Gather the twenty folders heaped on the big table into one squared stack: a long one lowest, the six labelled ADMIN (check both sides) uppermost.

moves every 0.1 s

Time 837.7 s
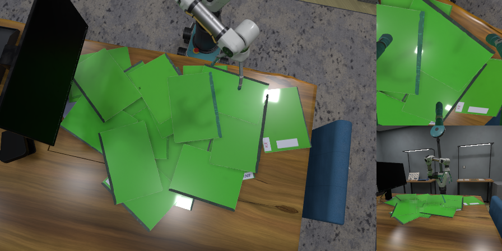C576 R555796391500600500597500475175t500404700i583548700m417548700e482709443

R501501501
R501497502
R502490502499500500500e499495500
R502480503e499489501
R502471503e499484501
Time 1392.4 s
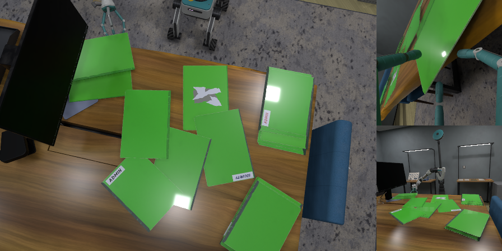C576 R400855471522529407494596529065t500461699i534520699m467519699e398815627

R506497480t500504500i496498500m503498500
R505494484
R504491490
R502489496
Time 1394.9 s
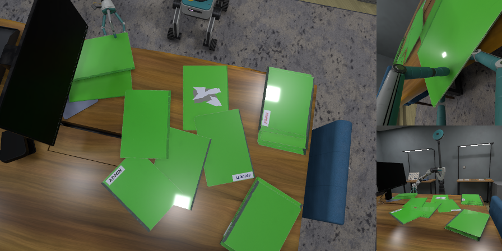C576 R401851466522529407493596528052t500515688i534523699m467526699e397813621

Rt500518488
R502496501
R503488500
R512482498
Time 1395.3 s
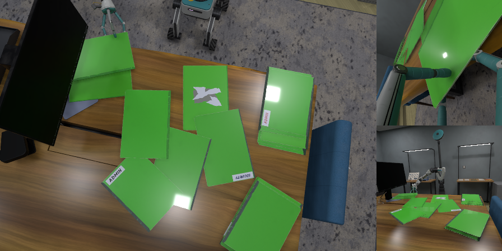C576 R401849466522529407493596528057t500519685i534525699m466528699e396813622

R528480495500500500500
R543483492499500499500
R552484490t500513493
R555486489t500513493
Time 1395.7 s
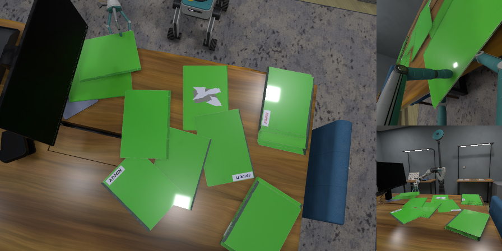C576 R413844464522528407494596528060t500521684i534528699m466528699e394810620

R556486489498500500500t500514492i499491500m501492500
R557487489t500516490i499490500
R557487489498500500500t500517487m501492500
R557487489498499500500t500517487e503501477
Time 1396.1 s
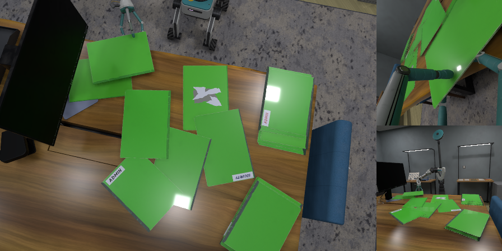C576 R431839460522527406494596526063t500523684i534530700m466529699e394808614

R557487489498499500500e506504476
R553484482497498500500e507502469
R546477471497496500500e506494460
R534470457497493500500e505485451
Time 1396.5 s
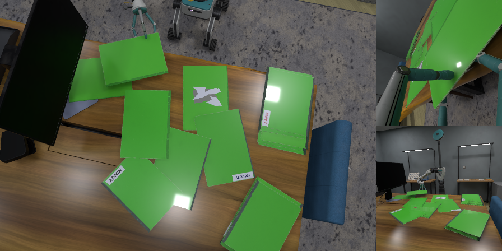C576 R449833454524524406494597523064t500524683i534531700m466530699e396808604

R521463445498490500500e505476444
R511462435498488500500e508472439
R506466429498486500500
R504480427498486500500
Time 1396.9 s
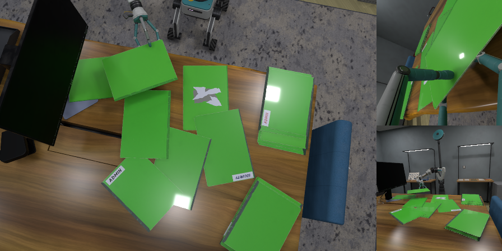C576 R455822433536522409492598520064t500524683i534531700m466530699e399801584

R504498428498486500500
R504512437499488500500
R503517450499491500500
R502514468500495501500
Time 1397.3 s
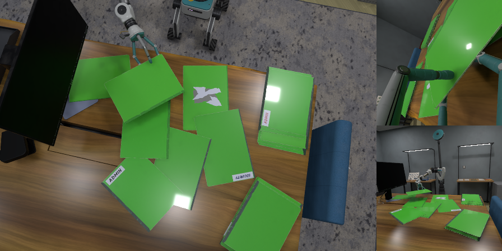C576 R458823411550520416490598518064t500524683i534531700m466530699e413799562

R501508484500498501500
hold
hold
hold
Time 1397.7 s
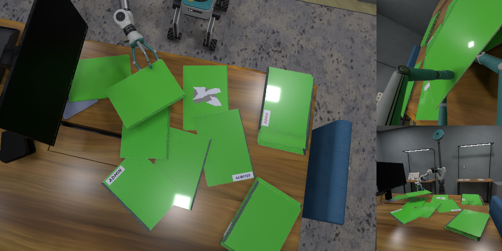C576 R458825407551521417489598518064t500524683i534531700m466530699e418798557

hold
B502500501
B506502503
B513504506
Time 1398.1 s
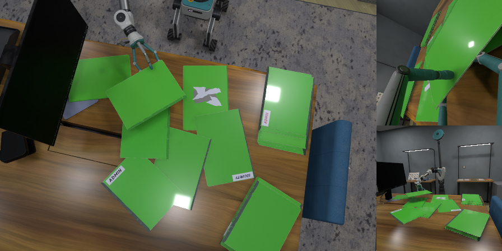C576 R459825405552521417489598518064t500524683i534531700m466530699e418798556

B521506509
B528507512
R502501500499500500500 B534509516
B539511519
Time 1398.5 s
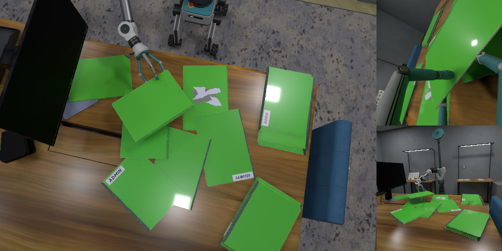C576 R468825388555521419488598517064t500524683i534531700m466530699e421798540

B545512521
B551514523
B555515526
B558517528
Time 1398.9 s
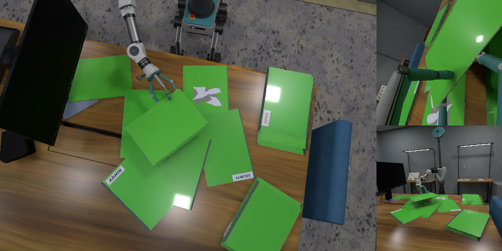C576 R486826361561520424487598516064t500524683i534531700m466530699e427799510

B562517529
B565518530
R501499501 B567519531
B568519532
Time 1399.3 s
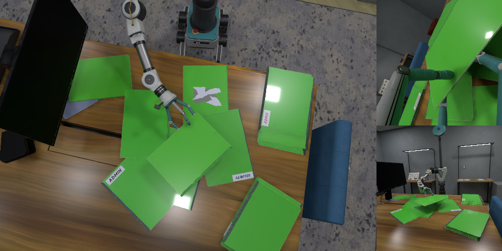C576 R511825328568520430486598514064t500524683i534531700m466530699e438799472

B568519532
B567519532
B566519531
B565518530
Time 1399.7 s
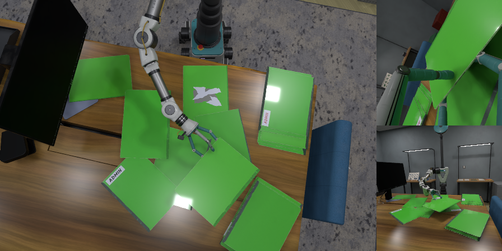C576 R540825297575520437484598513064t500524683i534531700m466530699e454799432

B563517529
B560517528
B556516527
B551514524
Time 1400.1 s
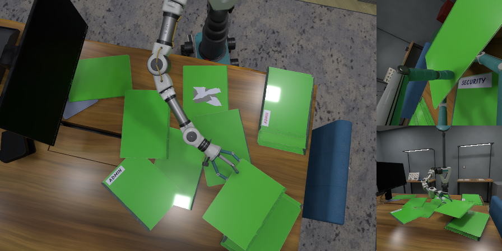C576 R568825272580521443483598512064t500524683i534531700m466530699e470799399

B546512522
B541511519
B535510517
B529508514
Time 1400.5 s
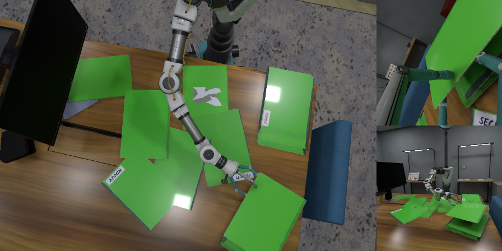C576 R587825256583521448483598511064t500524683i534531700m466530699e484799377

B522506510
B515504507
B508502504
hold
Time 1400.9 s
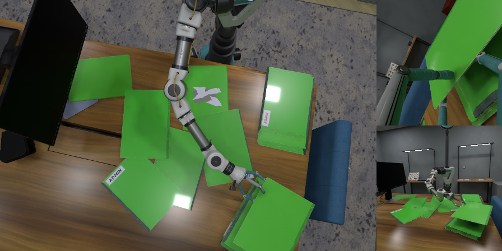C576 R594825252584521449482598510064t500524683i534531700m466530699e489799368

hold
hold
hold
hold
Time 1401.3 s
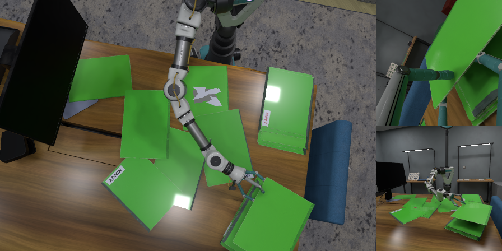C576 R593825252584520449482598510064t500524683i534531700m466530699e489799368

hold
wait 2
R494508499500501502500
R486516497502501504500
R479525495503502506500
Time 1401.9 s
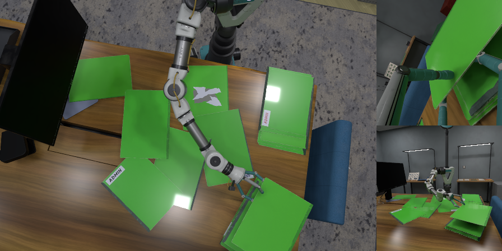C576 R592828251583522449481597511064t500524683i534531700m466530699e489799368

R479527494503502507500
R485526496
R492522498501501503500
R497515501
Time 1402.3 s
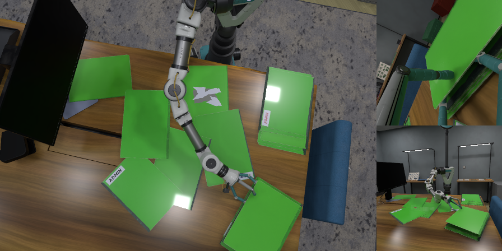C576 R586837249581529448475596515064t500524683i534531700m466530699e490799368

hold
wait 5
R501500502
hold
hold
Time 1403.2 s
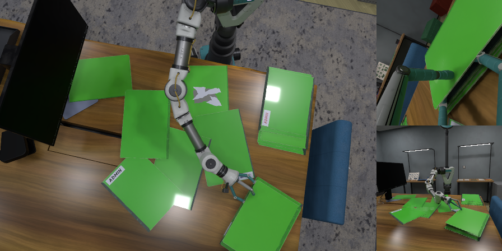C576 R585839249580529448475596515064t500524683i534531700m466530699e490800368

Rt500481510i503502500m496502500
Ri505503500m495503500
Rt500481510i507504500m493504500
R501500501t500491505m498502500
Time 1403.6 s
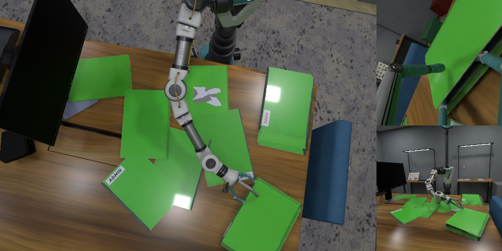C576 R585839249580529448475596515059t500504694i539534700m460533699e490800369

Rt500502500i501501500m502499500
Rt500506498i497498500
Rt500507497i495496500m503498500
Rt500504498i496497500m504497500
